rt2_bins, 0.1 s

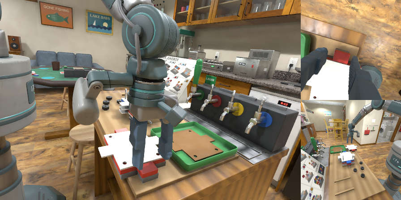R 380 -592 70, 1 0 -100, -100 6 -1, 51. Camera 228 -828 295, 53 79 -30, 84 -53 10

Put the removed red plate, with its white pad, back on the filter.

0 128 128 121 128 128 128 110
